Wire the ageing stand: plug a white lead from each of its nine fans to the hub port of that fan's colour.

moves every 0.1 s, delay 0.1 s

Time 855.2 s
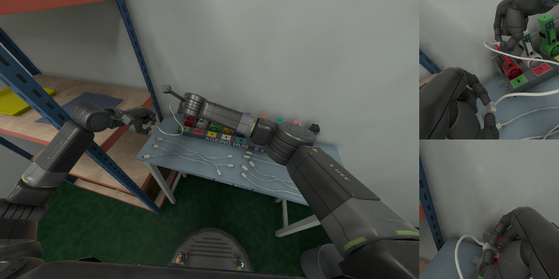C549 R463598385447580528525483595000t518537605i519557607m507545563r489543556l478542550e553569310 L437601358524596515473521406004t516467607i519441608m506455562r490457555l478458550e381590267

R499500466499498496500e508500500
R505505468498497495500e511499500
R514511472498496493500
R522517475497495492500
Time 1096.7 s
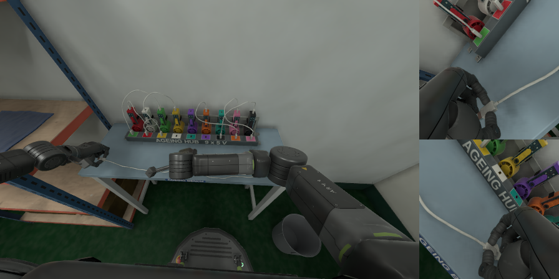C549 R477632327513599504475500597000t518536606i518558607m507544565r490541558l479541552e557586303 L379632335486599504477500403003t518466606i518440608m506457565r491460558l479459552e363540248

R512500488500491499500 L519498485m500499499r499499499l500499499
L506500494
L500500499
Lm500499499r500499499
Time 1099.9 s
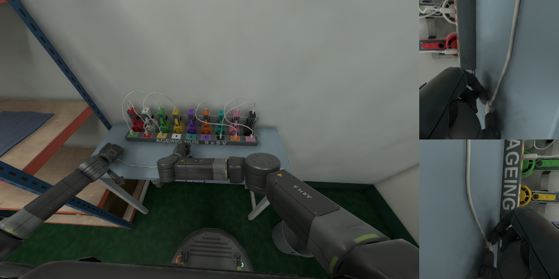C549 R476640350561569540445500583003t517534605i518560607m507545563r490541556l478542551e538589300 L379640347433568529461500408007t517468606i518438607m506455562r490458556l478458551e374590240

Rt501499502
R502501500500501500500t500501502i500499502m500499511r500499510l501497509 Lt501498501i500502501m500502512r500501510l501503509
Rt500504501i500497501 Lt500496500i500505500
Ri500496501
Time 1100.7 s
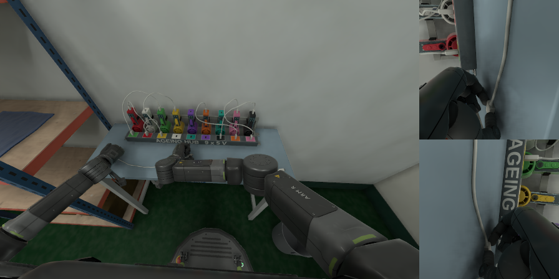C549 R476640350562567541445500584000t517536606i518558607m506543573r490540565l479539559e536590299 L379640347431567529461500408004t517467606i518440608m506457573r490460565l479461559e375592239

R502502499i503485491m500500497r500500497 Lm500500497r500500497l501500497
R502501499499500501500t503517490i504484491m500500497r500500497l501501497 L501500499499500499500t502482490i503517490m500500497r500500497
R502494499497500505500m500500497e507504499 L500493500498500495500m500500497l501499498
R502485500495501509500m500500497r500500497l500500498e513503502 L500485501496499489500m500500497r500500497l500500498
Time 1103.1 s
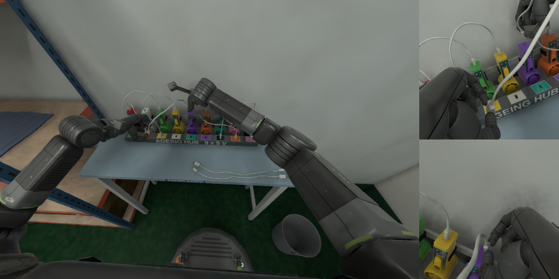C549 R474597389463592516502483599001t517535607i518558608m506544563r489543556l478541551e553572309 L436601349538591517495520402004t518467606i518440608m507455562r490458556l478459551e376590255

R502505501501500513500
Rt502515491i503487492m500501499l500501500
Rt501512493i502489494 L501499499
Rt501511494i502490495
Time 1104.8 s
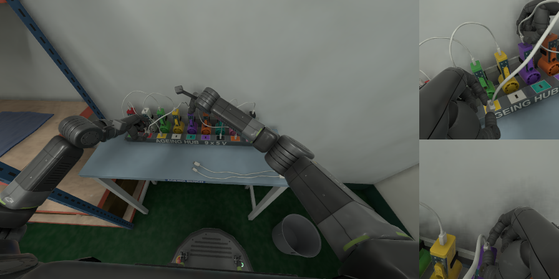C549 R474602391454586520511483598001t517536606i519558608m506545562r489544556l478542551e554579307 L436601349537591517495521402004t518467606i518440608m507455562r490458556l478459551e376590255

R500502496t502515491i502486492
R500501495500501500500t502517489i501485490
R501500496499501499500t503519488i497484490
R502501498495500497500i500483489
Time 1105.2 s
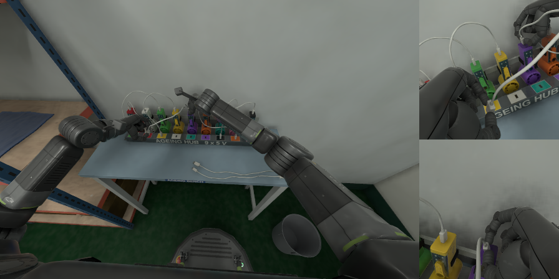C549 R474603390454587521511482598000t517537606i522558608m506545562r489544556l478542551e554580306 L436601349537591517495521402004t518467606i518440608m507455562r490458556l478459551e376590255

R503502499491500496500e494482507
R503503500490501495500i504481488e492476509
R504503501490501494500e490474508
R505504501491500492500e487475507
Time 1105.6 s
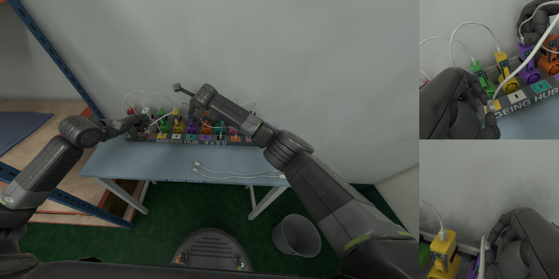C549 R474603390459590513511490599000t517537606i519558609m506545562r489544556l478542551e552573309 L436601349537591517495521402004t518467606i518440608m507455562r490458556l478459551e376590255

R506505500493500490500e487477505
R506508499e491487504
R504510499498501496500e495494501
R504510499e498499500
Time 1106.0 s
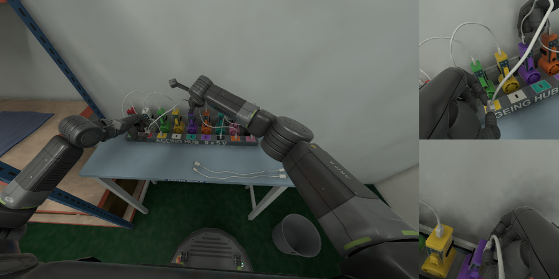C549 R475603391468595506511497599000t518536606i518558608m506545562r489544556l478542551e549565311 L436601349537591517495521402004t518467606i518440608m507455562r490458556l478459551e377590256

hold
R502507500499500500500
hold
R502506499
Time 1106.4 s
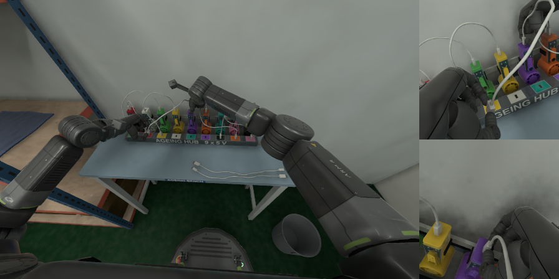C549 R476604391470595505511498599000t518536606i518558608m506545562r489544556l478542551e548564311 L436601349537591517495521402004t518467606i518440608m507455562r490458556l478459551e376590256

R501504499t502517491i504484490m500499501r500499501l501499501
R501501499500500500500t501509495i502491494m500499505l500500502e500497500
R501497499500499503500t500499500i500500499m500499507r501496506l501497505e505494502
R500492500500498507500t500495501i500504499m500497509r500498509l501498504e511493502
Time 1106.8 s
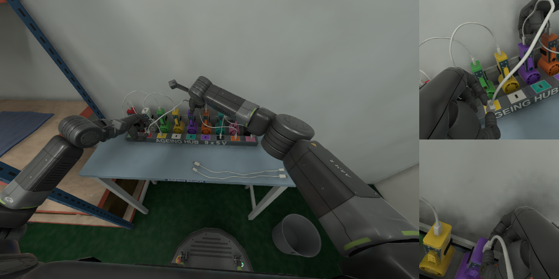C549 R476604390469595505511498599000t518536606i518558608m506544565r490543557l478542552e548564311 L436601349537591517495521402004t518467606i518440608m507455562r490458556l478459551e376591255

R500489500500496511500t500495501i499505500m500500505l501499504e516493502
R499485499500495513500t500495501m500500502r500500505l501499503e516495501
R500487499500496511500t500499500i500501500m500500502l500499504
Rm500500502l500500505
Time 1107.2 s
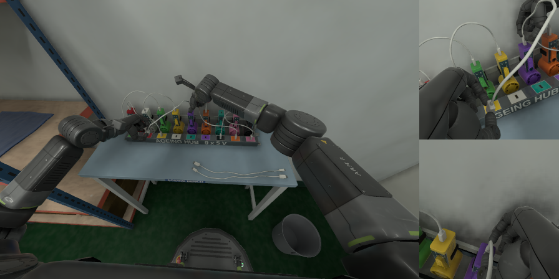C549 R475600390456590503506500600007t517531607i518563608m506544571r490540565l479539557e554561312 L436601349537591517495521402004t518467606i518440608m507455562r490458556l478459551e376590255

Ri500499500m500500502l501500505
Rm500501502l501500504
Rt500505500i500495501l500500499
hold
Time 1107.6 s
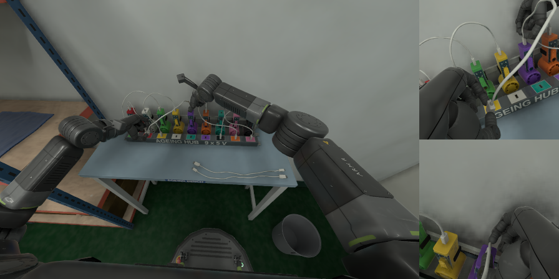C549 R474600391453588503505500600006t517532607i518562608m507543574r490540566l479539562e555561311 L436601349537591517495521402004t518467606i518440608m507455562r490458556l478459551e376590255

hold
hold
Rt500497499i500498499
Rt501500498i501495497m500500499r500500499l500500499
Rt500499500i500499499m499500500r500501500
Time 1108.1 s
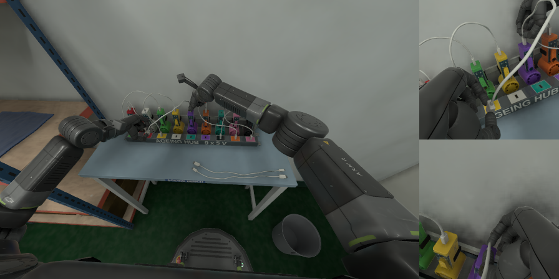C549 R474600391453588503505500600000t517536607i518558608m507544574r490540566l478539560e555561311 L436601349537591517495521402004t518467606i518440608m507455562r490458556l478459551e376590255

Rt500500499i500498499
R501500498t500504499i501496499m500500498r500500498l501500498
R500502498t500500501i500500501m500500501r500499500l501500500
R500505498t500503499i500498499m500500499r500500499l501500500
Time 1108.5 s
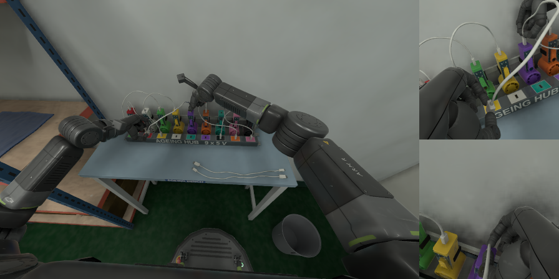C549 R474600390453588503505500600000t518537605i519554607m506544573r490540565l479539558e555562311 L436601349537591517495521402004t518467606i518440608m507455562r490458556l478459551e376590255

R500506498t500500501i499504501m500500501r500500502l500500502
R500508498i499504501r500500501
R501510499t499500502i499504502m500500501
R501512499t499499503
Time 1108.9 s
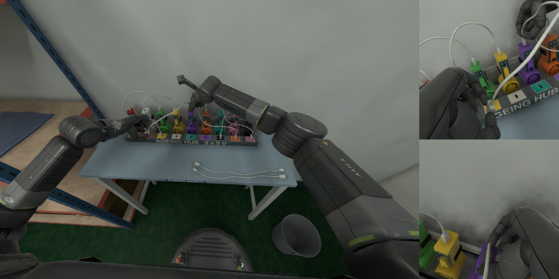C549 R474600391453588503505499600000t518538604i519555606m506544574r490540566l479539560e555562312 L436601350537591517495521402004t518467606i518440608m507455562r490458556l478459551e376590256

Rt500499502i500501501l500500499 Lt501491495i502508496r500499500
R501512499t500501501i500498500m500500498r500500498l500500498
Rt500503499i501495499m500500497r500500497l501500497
R501508499t499502500i500496500r500500498l501500498
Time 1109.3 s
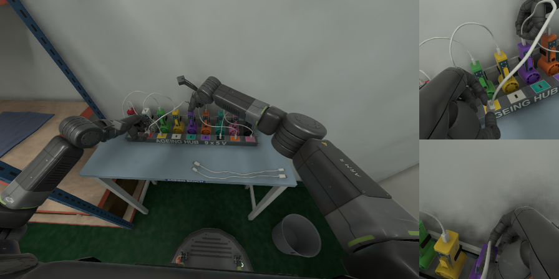C549 R474601391453588504505499600000t519539604i519556606m506544574r490540566l479539559e555563312 L436601350537591517495521402004t518466606i519440608m507455562r490458556l478459551e376591256

R501500499t499498501i500500501m500499500l501500500
R503495499499500496500t499494502i499505501m500500502r500500502l500500502
R507491499499500491500t499492503i499507502
R510488499499500486500i499507501e490478503
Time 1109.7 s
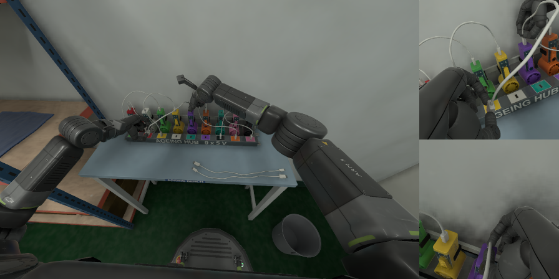C549 R474600390455589502505500600000t518537605i519557607m506543573r490540564l479539558e555562311 L436601349537591517495521402004t518466606i519440608m507455562r490458556l478459551e376590255

R511488498499500484500t500496501m500500501l500500501e487473503
R510491498499500487500t500499500e489477502
Re495488500
R503499499500500498500
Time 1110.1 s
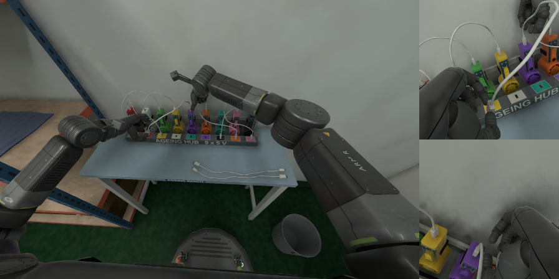C549 R479597390473596501505500600008t517531607i518563608m506543574r490540566l479539560e551553312 L436601349537591517495521402004t518466606i519440608m507455562r490458556l478459551e376590255

R501499499
hold
hold
hold
hold
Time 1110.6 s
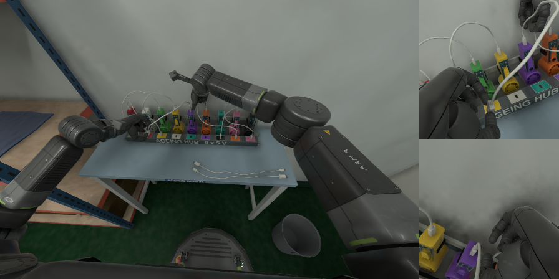C549 R479597390474597501505500600007t517531607i518563608m506543574r490540566l479539560e551552312 L436601349537591517495521402004t518466606i519440608m507455562r490458556l478459551e376590255

R500499499
hold
hold
hold
R502495478t500497500i500502500 L520502489500500499500
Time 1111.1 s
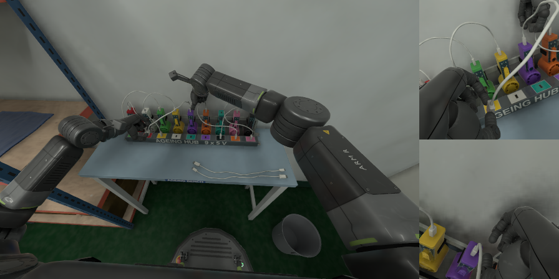C549 R479597390474597501505500600007t517531607i518563608m506543574r490540566l479539560e551552312 L436601349537591517495521402004t518466606i519440608m507455562r490458556l478459551e376590255

R502491458t500496500i500503500 L540506479499500497500
R505487447501499501500 L552508473499500497500t502490495
R507486447e534493497 L552507474499500497500t502491495
R511487449500497502500e534492496 L551507476499500497500
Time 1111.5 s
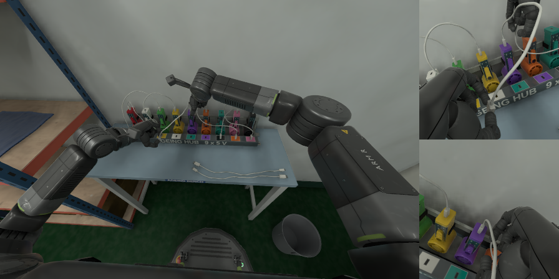C549 R480593375474596502504499600012t517527607i518566608m506543574r490540566l479539560e561551312 L451604342540590516496520402004t518466606i519440608m507455562r490458556l478459551e380596256

R516489453500496502500 L550507479499500496500
R525493459499496502500 L552508483498500496500t501491496
R532494464499495502500 L554508488498501497500
R539497471499495502500 L555508495498501497500
